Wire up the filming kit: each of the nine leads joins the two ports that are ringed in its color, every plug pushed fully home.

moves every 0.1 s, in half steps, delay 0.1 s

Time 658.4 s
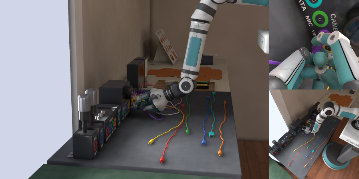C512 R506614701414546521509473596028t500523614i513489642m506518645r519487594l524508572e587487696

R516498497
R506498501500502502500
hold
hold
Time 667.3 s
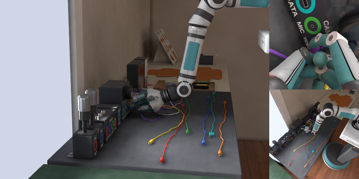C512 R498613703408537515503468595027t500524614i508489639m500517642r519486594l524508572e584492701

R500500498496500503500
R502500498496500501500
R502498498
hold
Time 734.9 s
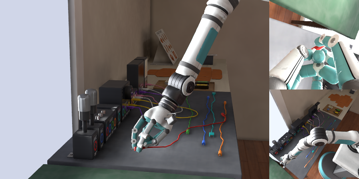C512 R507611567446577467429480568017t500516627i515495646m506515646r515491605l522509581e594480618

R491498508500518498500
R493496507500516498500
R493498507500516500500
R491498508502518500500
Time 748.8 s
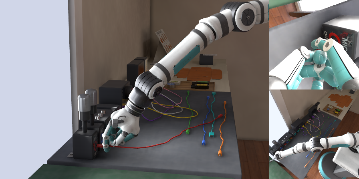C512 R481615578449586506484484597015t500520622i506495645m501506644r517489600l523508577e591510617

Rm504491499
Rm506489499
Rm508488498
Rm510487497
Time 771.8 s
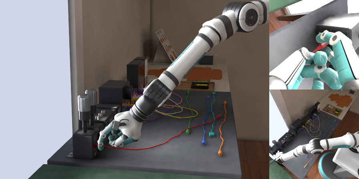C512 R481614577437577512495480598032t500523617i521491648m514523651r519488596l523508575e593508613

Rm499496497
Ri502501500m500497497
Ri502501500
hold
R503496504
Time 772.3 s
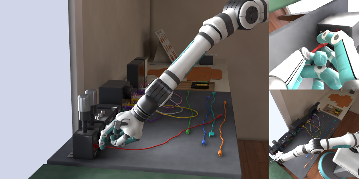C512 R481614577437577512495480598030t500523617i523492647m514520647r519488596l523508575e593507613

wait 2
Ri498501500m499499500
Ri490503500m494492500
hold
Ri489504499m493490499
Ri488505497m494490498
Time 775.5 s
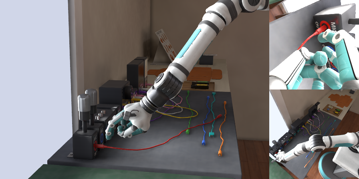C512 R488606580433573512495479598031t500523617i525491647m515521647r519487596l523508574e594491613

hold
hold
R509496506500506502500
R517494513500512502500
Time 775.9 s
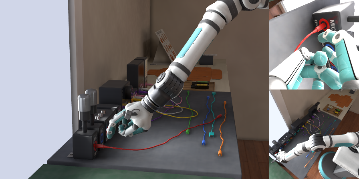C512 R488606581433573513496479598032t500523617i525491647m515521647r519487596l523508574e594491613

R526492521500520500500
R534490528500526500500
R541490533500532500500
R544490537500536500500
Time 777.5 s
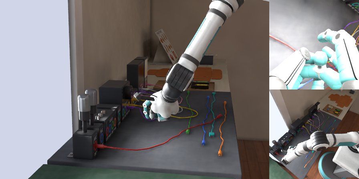C512 R521600612474573563580480556032t500523617i525492647m515521647r519487596l523508574e597480612

R541492545502538500500
R541492543502538500500
R539494544500536500500
R539494546500536500500
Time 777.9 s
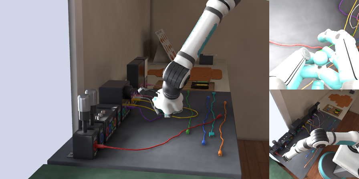C512 R531599623495573568593479529032t500523617i525492647m515521647r519487596l523508574e595478616

R541494547500538500500
R541494547500538500500
R539496548500536500500
R539496548500536500500
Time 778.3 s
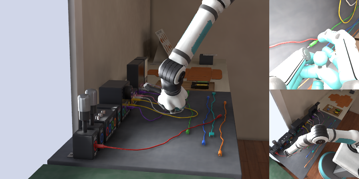C512 R540598633514573567598480502032t500523617i525492647m515521647r519487596l523508574e593476622

R541496547500538498500
R539496548500538498500
R540496549500536500500
R540494549500536500500
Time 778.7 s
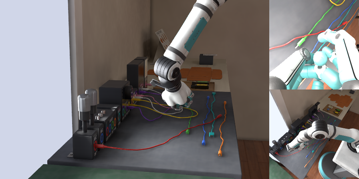C512 R548598641530573561595479479032t500523617i525492647m515521647r519487596l523508574e591474627

R539494546500534500500
R534496540500530500500
R526496532500522500500
R518496521500514500500
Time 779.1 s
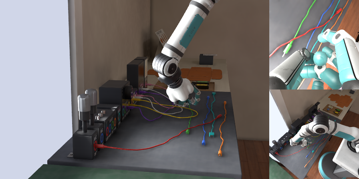C512 R556597651544573552587479455032t500523617i525492647m515521647r519487596l523508574e589470636

R510498510500508500500
hold
hold
hold
hold
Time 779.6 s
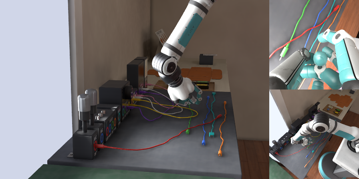C512 R558597652546573550585479452032t500523617i525492647m515521647r519487596l523508574e589470637

R502500502
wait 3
Rt500492509r491499514
Rt500478523r490501517
Rt500482513r490501516
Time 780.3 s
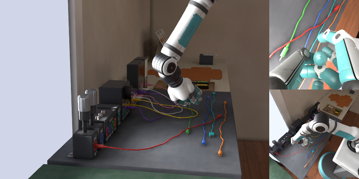C512 R558597652546573550585479452029t500518623i525492647m515521647r518487601l523508577e589470637

Rt500482509r492502514
Rt500481507r496502510
Rt500478509r497502509
Rt500484506r498503508
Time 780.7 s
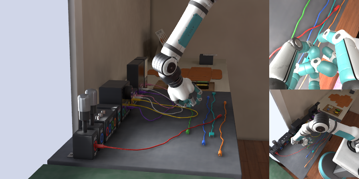C512 R558597652546573550585479452016t500492639i525492647m515521647r508489620l520507591e589470637

Rt500491503r498503507
Rr498503507
Rt500498502r498502506
Rt500498502
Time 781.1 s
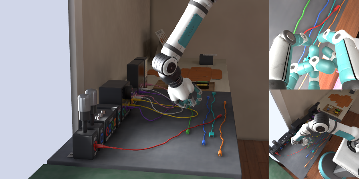C512 R558597652546573550585479452022t500480644i525492647m515521647r506492628l520507593e589470637

Rt500497502
R503498504
R513500514t500498501
R528502527500498500500
R545504542
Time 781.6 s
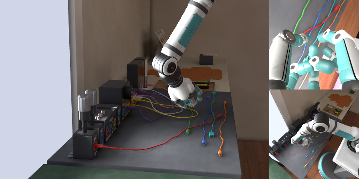C512 R559598654546573550585479452023t500476647i525492647m515521647r505493632l520507593e589469639

R555506555500496500500
R563510563
R566514567502496498500
R568520567502496498500
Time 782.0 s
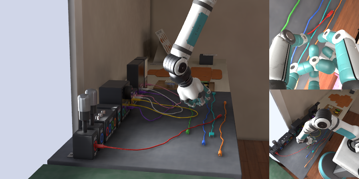C512 R571600666545573551586479454023t500476647i525492647m515521647r505493632l520507593e590464644

R565522565500496500500
R562522562500496500500
R557522556502496500500
R545518544
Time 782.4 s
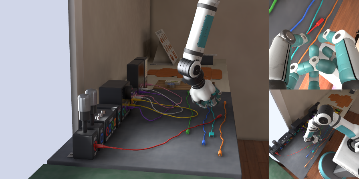C512 R584605680544572553588478457023t500476647i525492647m515521647r505493632l520507593e590463651

R533512533500498500500
R517506517
hold
hold
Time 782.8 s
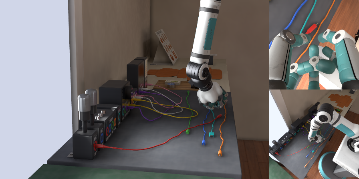C512 R590607685543572554588478458023t500476647i525492647m515521647r505493632l520507593e589464654

hold
hold
Rt500519498r505493489
Rt500528488r508490485
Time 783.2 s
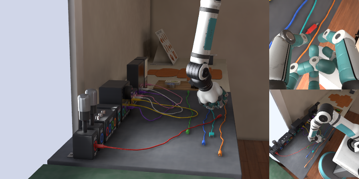C512 R590607685543572554588478458023t500476647i525492647m515521647r505493631l520507593e589464654

Rt500534475r507491486
Rt500532467r504494488
Rt500527469r501494489
Rt500523472r499494490
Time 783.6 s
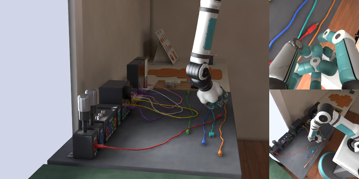C512 R590607685543572554588478458017t500505633i525492647m515521647r515489617l521507589e589464654

Rt500522468r498493489
Rt500519471r498493488
Rt500518474r498493488
Rt500518474r498493487
Rr498492487
Rt500518473r498492486
R503500504t500518472r498492486
R509514515500494500500t500517471r498492486
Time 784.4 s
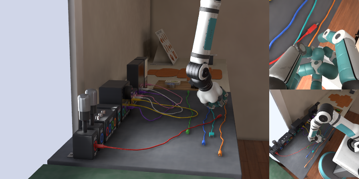C512 R590607685543572554588478458020t500511629i525492647m515521647r514491610l521508586e589464654

R513528526502488500500r498492486
R516538534502484500500t500517475r498492486
R519542535500484500500t500517475r498492486
R515540528500488500500r498492486
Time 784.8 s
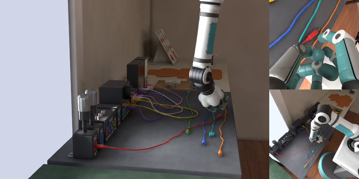C512 R592613690540571558591478464020t500511628i525492647m515521647r514491608l521508584e587468655

R509534517500492500500
R505530507t500516474r498492486
R503526504t500516472r498492485
R502514502500500502500t500516473
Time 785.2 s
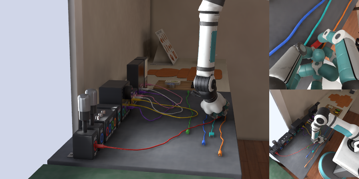C512 R594621694536571560593478470021t500512628i525492647m515521647r515491608l521508584e584475657

R502506502t500516476
Rt500516476
hold
Rt500515475
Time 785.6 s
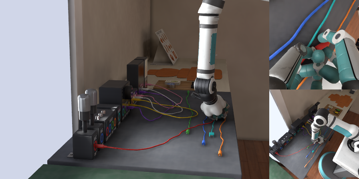C512 R593623694535572560593479470021t500513626i525492647m515521647r515490605l522508581e584477657

Rt500515474
hold
hold
Rt500515476
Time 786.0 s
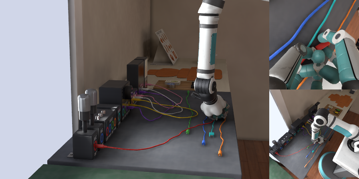C512 R593623694535572560593479470022t500513625i525492647m515521647r515490604l523508581e584477657

Ri491503500m494492500
hold
Rt500515475
Ri488504497m493490497
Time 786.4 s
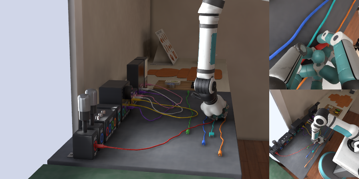C512 R593622694535572560593479470020t500513626i522493648m513518648r515490604l523508581e584476657

Ri485506494m491487495
Rm489486493
Rt500515476m488484490
Rm488483488
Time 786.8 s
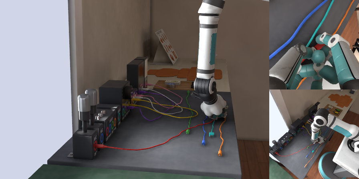C512 R594622694536571561593478470018t500513625i518493649m511516649r515490604l523508580e584477657

hold
hold
hold
hold
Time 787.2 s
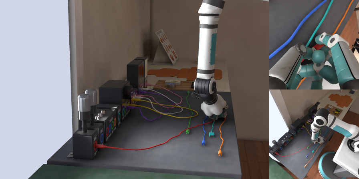C512 R594622694536570561593478470017t500513626i518493649m510515648r515490604l522508580e584477657

R498494500496494503500
R496482501496488501500
R492478501498478500500
R493480503498468500500t500521470m512503504
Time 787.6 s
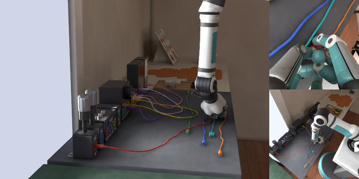C512 R593620694533571562594478474013t500513625i512491647m503511644r515490604l522508580e585475656

R491482504498464502500m519505505
R489482504500462502500t500517472m524505505
R488484502500462500500t500514474m520500502
R489484504500462500500t500513475m502498500
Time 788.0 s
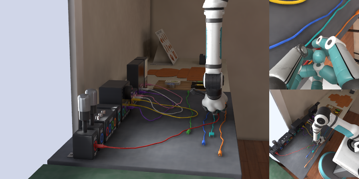C512 R590617695516572568598479499023t500515626i508496644m519516649r515491604l522508580e586470653

R489484504500462500500t500513478m488498498
R488484502500462500500m484498497
R486486503500462500500m488498498
R484486501500462502500t500513477
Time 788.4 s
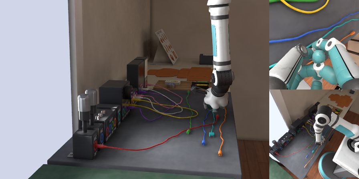C512 R586613695497572570594478527020t500514625i506499643m516515648r515490604l522508580e588467652

R484488501498462502500t500514475m497499499
R484490499498462500500
R481490497500464500500t500514475
R479490496500462500500t500514477
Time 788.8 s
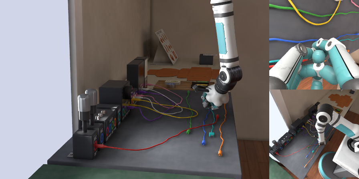C512 R582611695477572565582479553017t500514624i506499643m510513647r515490603l522508580e589464654

R477490496500462500500
R477492496498462500500
R474494493498462500500t500514476
R474494491500462500500t500514475
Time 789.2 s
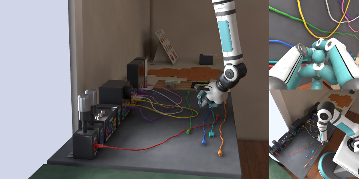C512 R575609693458573554562479576017t500514625i506499643m509513647r515490603l522508580e590462660

R471494489500462500500
R470494489498462500500
R467494486498462500500t500514477
R464496482500462500500
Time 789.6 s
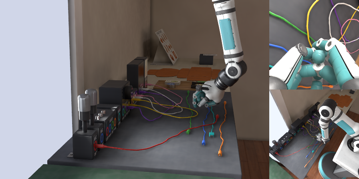C512 R568608690445573540538479590017t500514624i506499643m509513647r516489603l522508579e591461667

R461496477500462500500
R458496471498462500500
R453496464498462500500t500514476
R449496459500462500500
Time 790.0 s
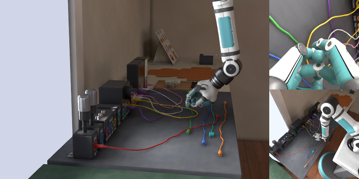C512 R558608684436573523511479597017t500514625i506499643m509513647r516489603l522508579e592460670

R441496448500462498500
R436496439498462498500t500513478
R432498429498466498500
R431500424500470498500
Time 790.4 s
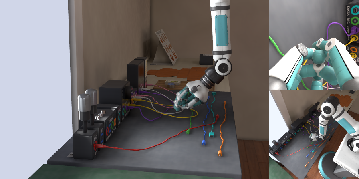C512 R545607671433574504483479596017t500514624i506499643m509513647r516489603l522508579e592459667

R432500417500476498500t500513477
R433500417500482498500t500514476
R435502415499490496500
R437504414499498496500
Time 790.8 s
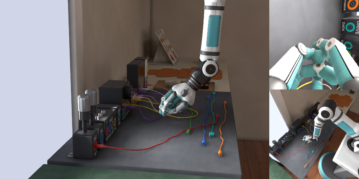C512 R531608655434575495469479593017t500514624i506499643m509513647r516489603l522508579e591460658

R439504414499504496500t500513478
R442506417499510494500
R445506423499512494500
R446506431499514494500t500513477
